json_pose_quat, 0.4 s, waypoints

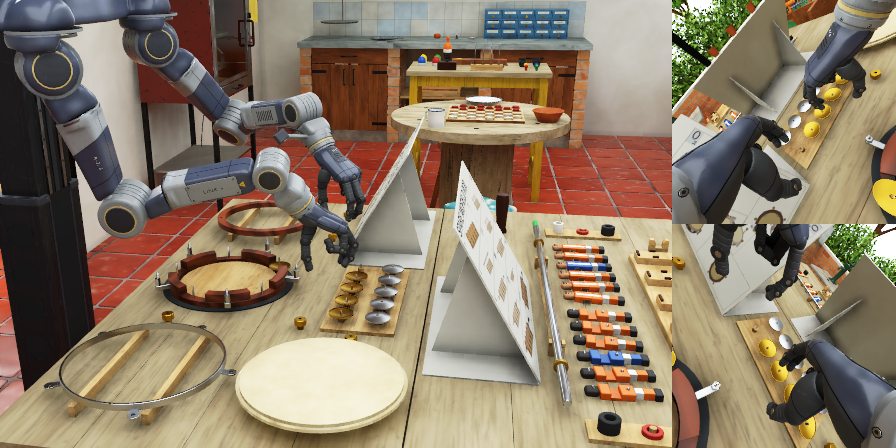R 535 -39 85, -1 0 -100, 83 55 0, 57, tips 15 11 124, 24 83 125, 6 83 125, -10 41 65, -21 39 60. L 529 118 142, -1 0 -100, -88 47 1, 57, tips 15 -11 124, 24 -83 126, 6 -83 125, -10 -40 66, -21 -39 59. Base. Camera 829 -1405 654, -19 93 -33, 98 19 -1
{"right": {"position": [0.535, -0.039, 0.085], "rotation": [0.002, -0.472, -0.882, 0.002], "gripper": 0.057, "thumb": [0.015, 0.011, 0.124], "index": [0.024, 0.083, 0.125], "middle": [0.006, 0.083, 0.125], "ring": [-0.010, 0.041, 0.065], "little": [-0.021, 0.039, 0.060]}, "left": {"position": [0.529, 0.118, 0.142], "rotation": [0.004, 0.513, -0.858, -0.005], "gripper": 0.057, "thumb": [0.015, -0.011, 0.124], "index": [0.024, -0.083, 0.126], "middle": [0.006, -0.083, 0.125], "ring": [-0.010, -0.040, 0.066], "little": [-0.021, -0.039, 0.059]}, "base": [0.000, 0.000, 0.000]}

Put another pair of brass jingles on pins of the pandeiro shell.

{"right": {"position": [0.581, -0.079, 0.059], "rotation": [0.001, -0.460, -0.888, 0.001], "thumb": [0.015, 0.010, 0.124], "ring": [-0.010, 0.040, 0.066], "little": [-0.021, 0.039, 0.059]}, "left": {"position": [0.570, 0.056, 0.079], "rotation": [0.001, 0.468, -0.884, -0.001], "thumb": [0.015, -0.010, 0.124], "middle": [0.006, -0.082, 0.125], "ring": [-0.011, -0.040, 0.066]}}
